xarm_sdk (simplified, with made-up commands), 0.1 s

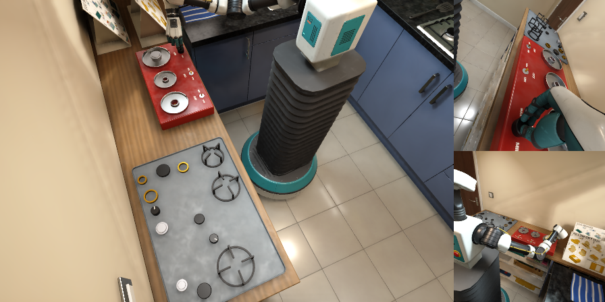R 466 -470 1015, 1 0 -100, 35 94 0, 3, tips 15 39 124, 23 56 125, 6 57 125, -10 40 66, -21 39 59. Base. Camera 758 676 1975, -21 -44 -87, -90 44 0
arm.set_servo_cartesian([466.1, -469.7, 1014.6, 180.0, 0.4, 159.3])
arm.set_gripper_position(28)
arm.move_thumb(15.3, 38.6, 124.1)
arm.move_index(23.3, 56.3, 125.4)
arm.move_middle(6.2, 57.2, 125.5)
arm.move_ring(-9.8, 40.2, 65.8)
arm.move_little(-21.2, 39.1, 59.5)
base.move(0.0, 0.0, 0.0)

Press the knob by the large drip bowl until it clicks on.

arm.set_servo_cartesian([469.6, -471.1, 1026.6, 179.9, -0.2, 154.8])
arm.set_gripper_position(238)
arm.move_thumb(15.3, 22.6, 127.1)
arm.move_index(25.3, 68.3, 128.4)
arm.move_middle(6.2, 62.2, 127.5)
arm.move_ring(-9.8, 40.4, 66.4)
arm.move_little(-21.3, 39.3, 60.0)
base.move(0.1, 0.1, 0.0)
